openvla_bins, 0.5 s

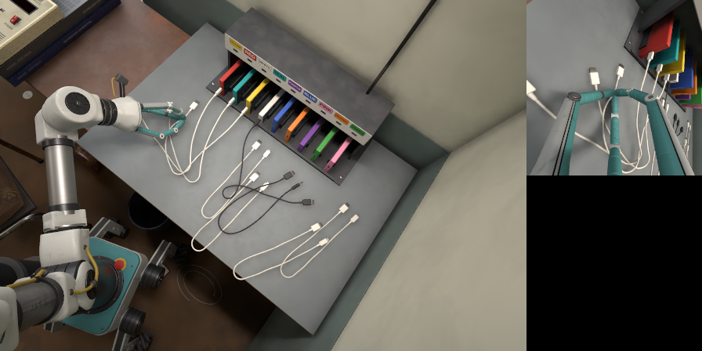R -233 -158 904, 57 -8 82, 73 50 -46, 0, tips 0 -5 200, 4 4 201, -5 4 201. Base. Camera 841, 8 -31 -95

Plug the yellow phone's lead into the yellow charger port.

127 129 128 128 128 128 1 128 128 128 128 128 128 128 128 128 128 128 128
